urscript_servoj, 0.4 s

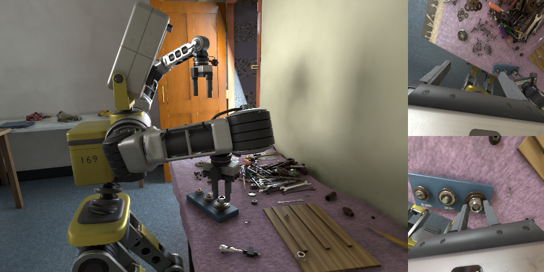R joints 105 33 -110 126 -86 74 -134, 319 -90 66, 0 0 -100, 71 -71 0, 34. L joints 157 51 -121 98 -48 110 -119, 340 271 373, 0 0 -100, 31 -95 0, 110. Torso joints 351. Base. Camera 119 -818 472, 19 95 -25, 98 -21 -4
servoj([1.8406, 0.5710, -1.9116, 2.2058, -1.4979, 1.2844, -2.3444]) # right
rq_move(176) # right
servoj([2.7468, 0.8924, -2.1049, 1.7151, -0.8295, 1.9161, -2.0717]) # left
rq_move(0) # left
set_torso([0.351])
set_base([0.000, 0.000, 0.0000])

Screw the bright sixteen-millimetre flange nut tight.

servoj([1.8475, 0.5687, -1.9196, 2.2053, -1.4950, 1.2773, -2.2883]) # right
rq_move(255) # right
servoj([2.7466, 0.8930, -2.1051, 1.7160, -0.8298, 1.9157, -2.0715]) # left
set_base([0.000, 0.000, -0.0002])
